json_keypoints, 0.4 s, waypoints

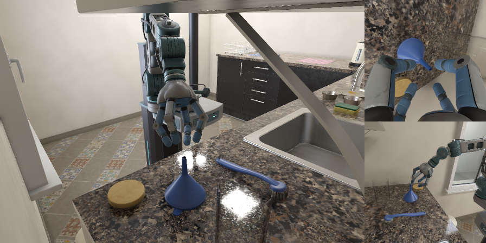R 496 -381 157, 49 -29 -82, 39 -77 51, 58, tips 0 -39 157, 40 0 157, 0 38 157, -39 0 157. Camera 927 -721 450, -71 57 -40, 63 77 -3
{"arm": {"points": [437.2, -346.1, 256.0, 481.1, -350.7, 137.7, 511.6, -410.7, 177.2], "thumb": [0.0, -39.0, 157.1], "index": [39.7, 0.0, 157.1], "middle": [0.0, 38.0, 156.7], "ring": [-38.5, 0.0, 157.2]}}

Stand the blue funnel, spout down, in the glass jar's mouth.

{"arm": {"points": [441.0, -348.7, 249.8, 486.1, -355.7, 133.1, 514.3, -411.6, 169.9], "thumb": [0.0, -34.2, 157.3], "index": [34.7, 0.0, 157.5], "middle": [0.0, 34.3, 157.4], "ring": [-34.1, 0.0, 157.5]}}
